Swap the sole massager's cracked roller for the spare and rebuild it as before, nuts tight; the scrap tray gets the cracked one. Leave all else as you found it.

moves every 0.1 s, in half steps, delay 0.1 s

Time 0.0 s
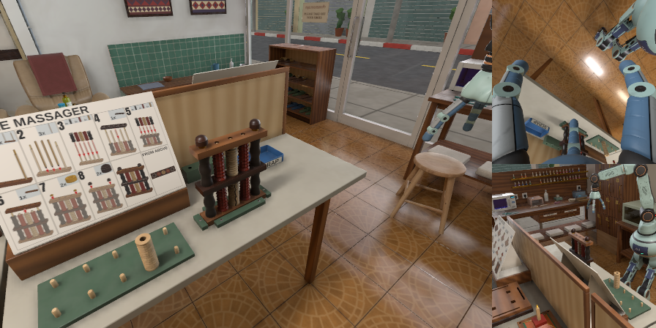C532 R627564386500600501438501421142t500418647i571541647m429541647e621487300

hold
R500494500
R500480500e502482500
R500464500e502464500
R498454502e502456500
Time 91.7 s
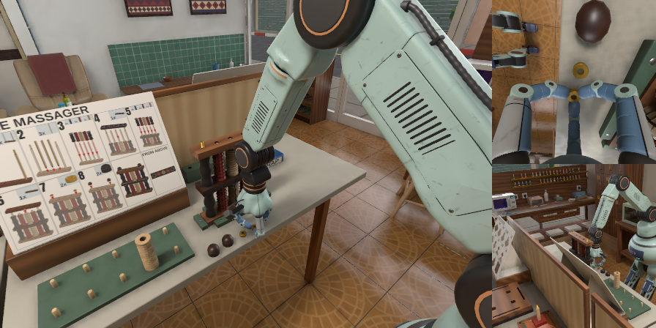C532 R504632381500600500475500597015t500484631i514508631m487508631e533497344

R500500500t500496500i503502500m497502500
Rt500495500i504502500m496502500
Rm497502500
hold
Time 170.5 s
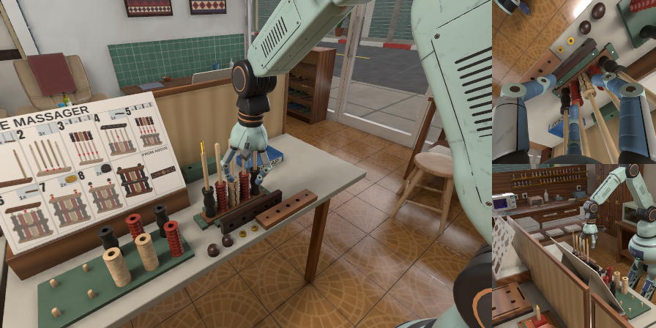C532 R498587390489599506416487553064t500460647i535520647m465520647e548478327

R478394532516458512500
R472408541516458512500
R472428543518460509500
R477462536518466509500
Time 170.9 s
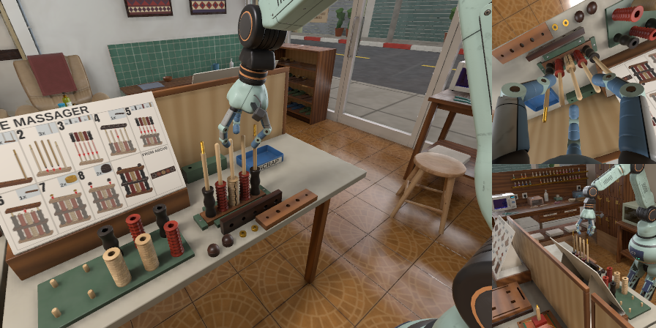C532 R494564396477597512406475522064t500460647i535520647m465520647e553474321

R482496525515470508500
R490536514511476506500
R497568505509482505500
R500586502507490503500
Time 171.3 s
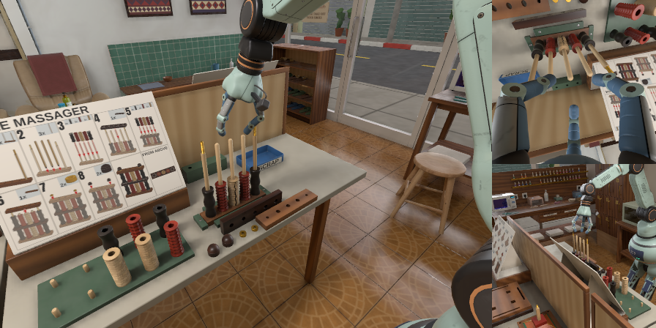C532 R490564402468593516405468495064t500460647i535520647m465520647e552476324

R500592500
R500596498
R500592498
R502574498
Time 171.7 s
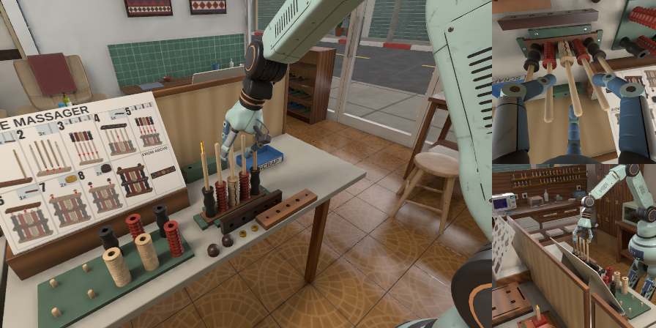C532 R490584402467593517406468492064t500460647i535520647m465520647e548480331

R502554500
R500528500
R500508500
hold
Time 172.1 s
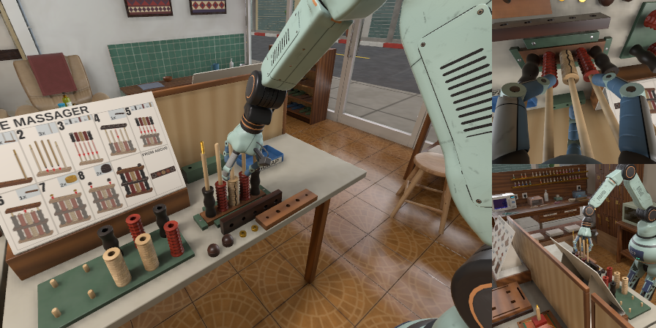C532 R490594402467593517406468492064t500460647i535520647m465520647e546482334

hold
hold
R500522500
R500544498
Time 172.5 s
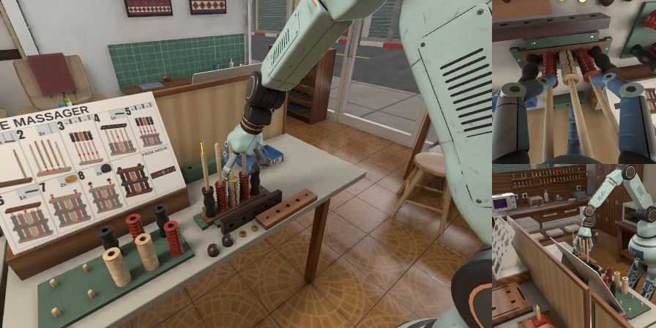C532 R490594402467593518406468492064t500460647i535520647m465520647e546482334

R500554500
R500548500
R500538500
R500530500i499500500m501499500
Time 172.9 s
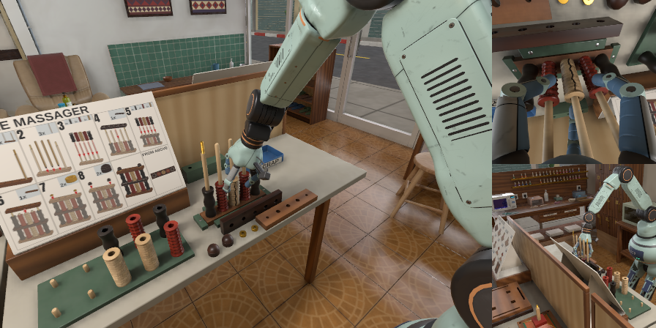C532 R490605402467593517406468492064t500460647i535520647m465520647e543486338

R498516500t500504499i495497499m506497499
R498506502t500505500i496498500m505497500
R498500502i496498500m504498500
R499498504t500502500i497499500m503498499
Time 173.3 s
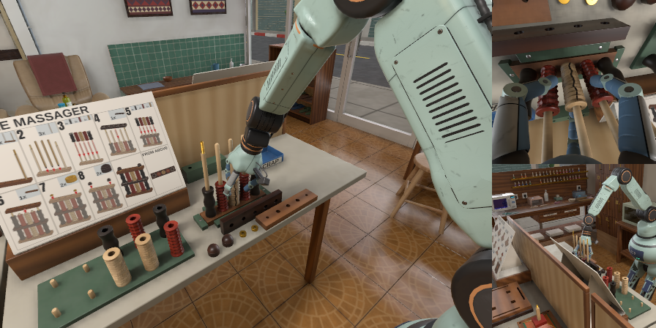C532 R489608402467593517406468492056t500464646i531518646m469518647e542488340

R497498505t500506499i492496498m508495498
R497500505t500505500i496498500m504498500
Ri497498501m503499501
R499500504t500503501i498499501m498501501
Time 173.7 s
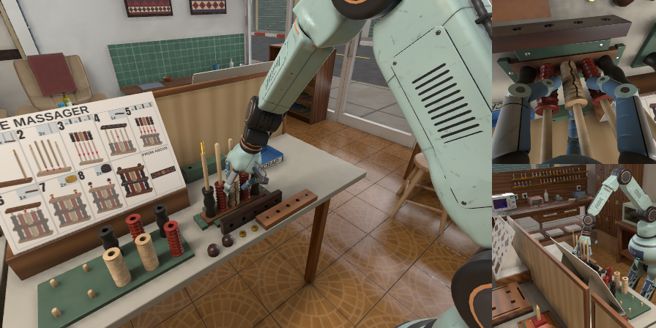C532 R489608403467593517406468492044t500470646i526515646m474515646e542489341

R499500504t500504500i497498500
R497500505t500502500i498500500m500499500
Rt500503499i495498499m507496499
Rt500506498i491496497m511494497
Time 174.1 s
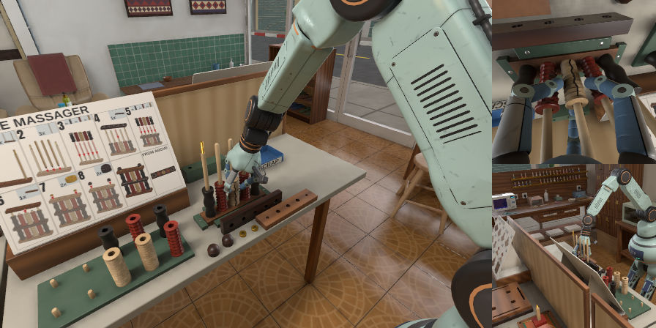C532 R488608404467593517406468492039t500473646i524513646m475514646e542489341

Rt500507498i490496497m511494497
Rt500506498i492496497m509495497
hold
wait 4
R500486500
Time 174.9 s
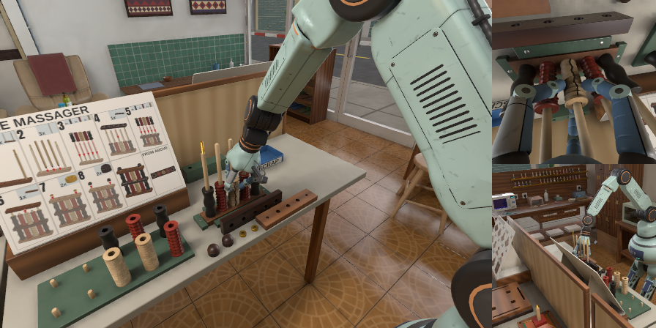C532 R488608404467593517406468492030t500476645i520511645m480512646e542489341

R500470500
R500450500
R500434502
R500420502
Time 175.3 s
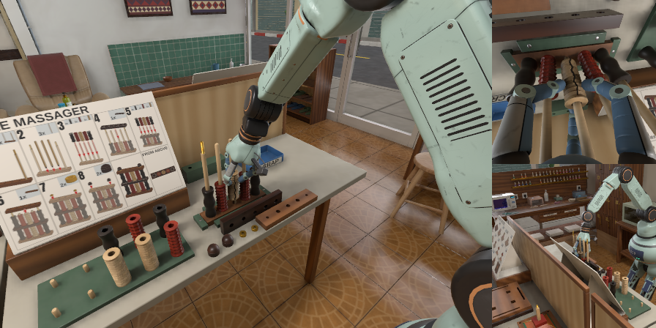C532 R488600404467593517406468492030t500476645i520511645m480511646e543487338

R500412500
R498406500
R498406500
R498408502
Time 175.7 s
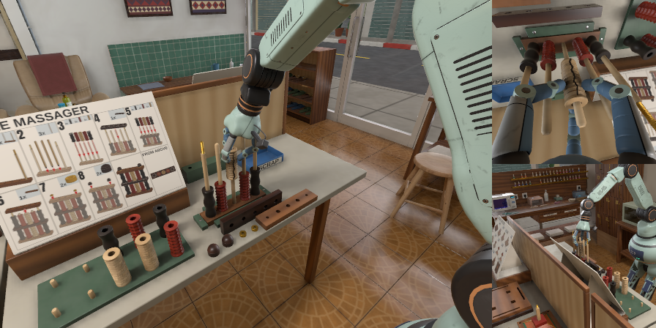C532 R488581404467593518406468492030t500476645i520511645m480511646e548480331

R500408502
R500406502
R498406502
R498416500
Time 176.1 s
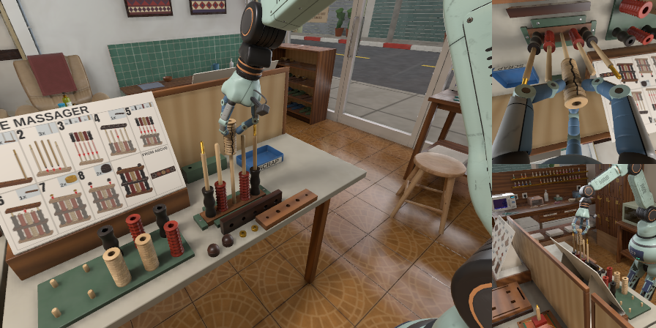C532 R488560404467593518406468492030t500476645i520511645m480511646e552476324

R498426502
R502452516498504498500
R509480533498506498500t500505498m507497497
R515512562495514497500
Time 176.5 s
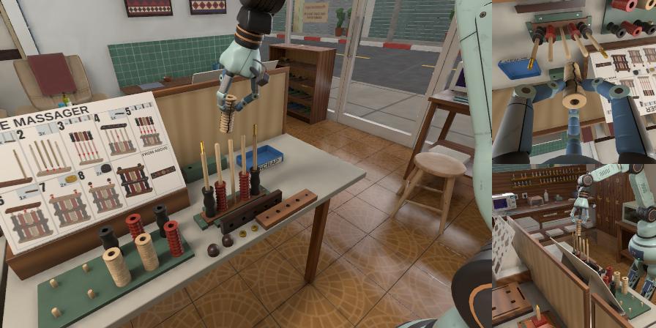C532 R489547406468593517405468494029t500476645i520511645m481511645e554475322

R523536586495520497500
R527552599495524495500
R528558603497524494500
R528564603497524494500
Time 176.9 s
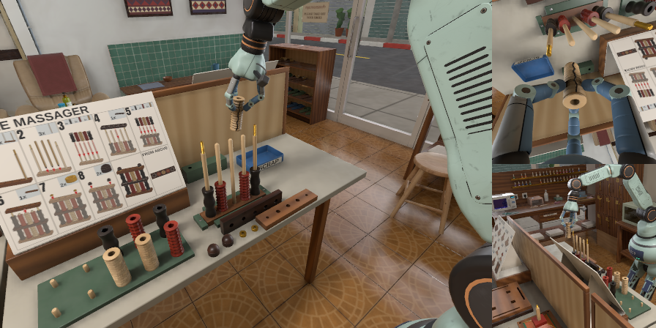C532 R494555425474595518405472509029t500477645i520511645m481511645e550482335

R527568599497522496500
R527574597497522496500
R526578593497524494500
R523586586497524494500
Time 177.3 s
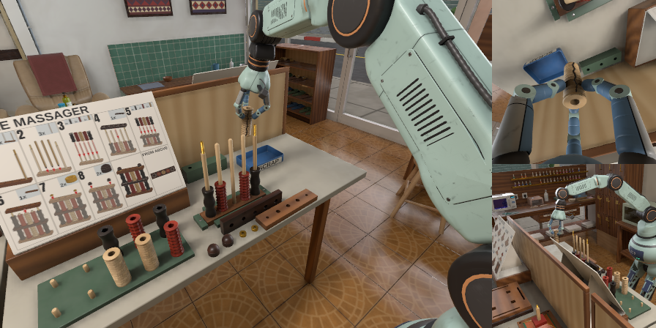C532 R500570446480596518407476526029t500477645i520511645m481511645e546498353

R519594574499522496500
R514598553499520496500
R509598533499516496500
R503582518502510498500
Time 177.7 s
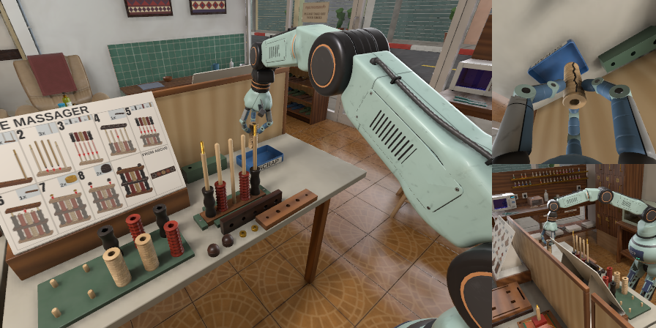C532 R505593461487597518412480542029t500477645i520511645m481511645e543522369

R501556506
R500528500
R500510498i494495498
hold
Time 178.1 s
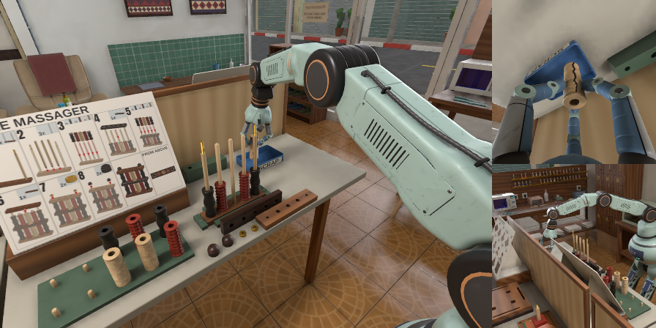C532 R505601462488597519412480544029t500477645i520511645m481511645e543525370

hold
hold
R494516515495500497500t500503499i496498498m502498499
R492534526493500493500
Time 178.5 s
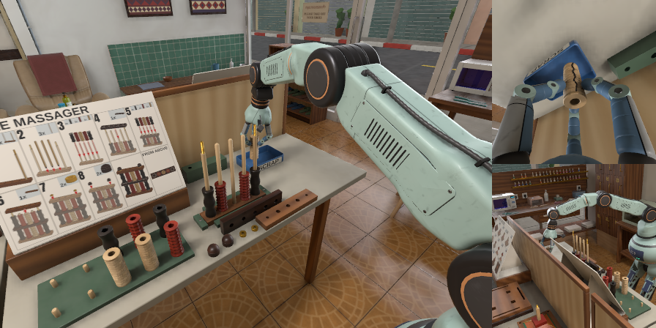C532 R505601462488597519412480544029t500477645i520510646m481511645e543525370

R495548519495500493500i495498498m503498499
R499542506i496498498m503498499
R500524500
hold
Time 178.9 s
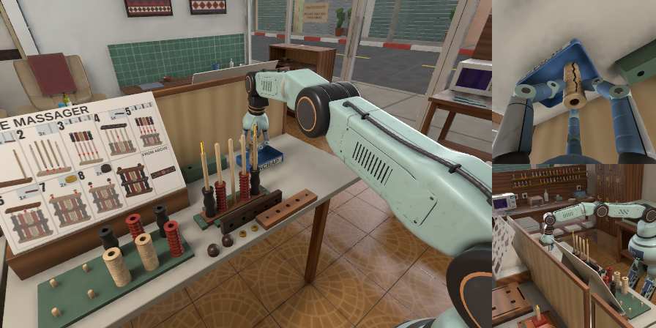C532 R504609465492598516412485544030t500476645i520511645m480511645e541542375

hold
hold
R500500500
R500504500
R500508500
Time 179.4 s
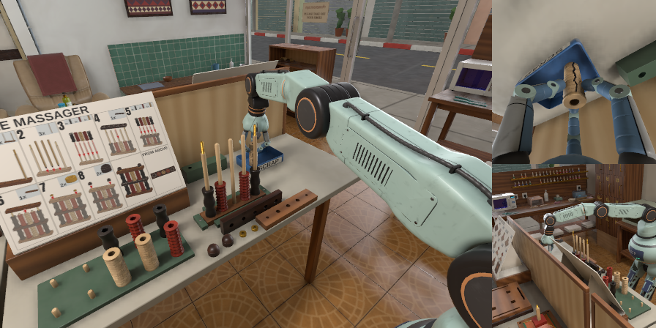C532 R504610465492598516412485544030t500476645i520511645m480511645e541543375

R500510500
R500510500
R500512500
R500498500t500504499i495496498m505498498
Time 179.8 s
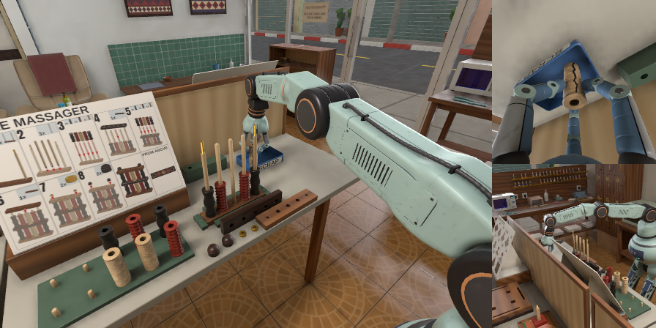C532 R504611465492598516412485544030t500477645i520511645m480511645e541543375

hold
hold
hold
hold
